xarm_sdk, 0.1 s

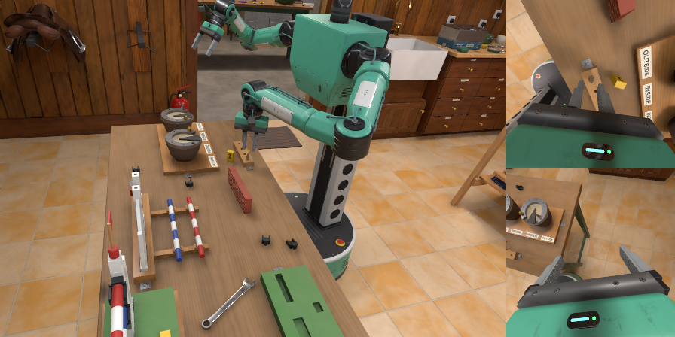R 456 -413 266, 56 12 -82, 20 -98 0, 110. L 484 153 75, 0 0 -100, 76 -65 0, 26. Base. Camera 1030 1105 698, -43 -72 -55, -88 46 9
right.set_servo_cartesian([456.1, -413.3, 266.4, -180.0, -35.0, 11.8])
right.set_gripper_position(850)
left.set_servo_cartesian([483.6, 152.6, 75.2, 179.9, -0.3, 49.6])
left.set_gripper_position(202)
base.move(0.0, 0.0, 0.0)

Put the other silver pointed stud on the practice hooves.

right.set_servo_cartesian([455.9, -413.1, 266.5, -180.0, -35.0, 11.8])
left.set_servo_cartesian([484.0, 153.1, 73.5, 179.9, -0.3, 49.5])
base.move(0.0, 0.1, 0.0)
